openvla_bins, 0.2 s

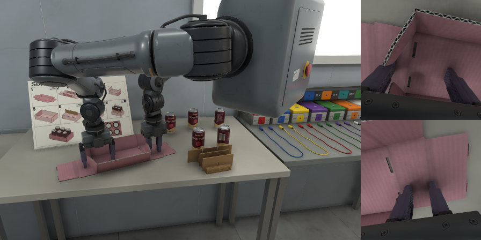R -109 123 1031, -2 93 37, 88 -16 45, 32. L -311 156 950, -1 93 36, 88 -16 45, 94. Base. Camera 511, 2 -93 -36

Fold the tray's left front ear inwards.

139 115 160 138 126 134 87 128 128 128 128 128 128 255 128 128 128
